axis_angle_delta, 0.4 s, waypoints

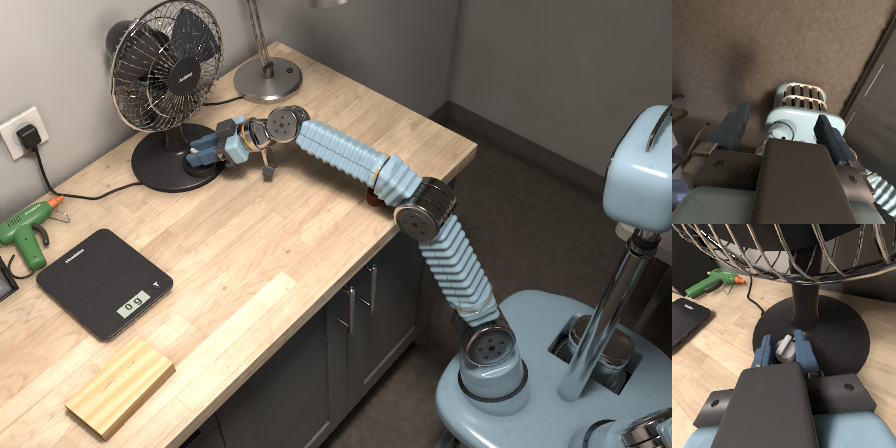R 260 -835 968, 53 -74 -42, -81 -58 0, 31. L 425 202 932, 0 0 -100, 0 -100 0, 94. Camera 899 99 2006, -49 -42 -76, -64 76 -1

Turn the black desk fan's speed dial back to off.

right position: 0.0 0.0 0.0; rotation: -0.11 -0.08 0.99 0.4; gripper: 2.6
left position: 0.0 0.0 0.0
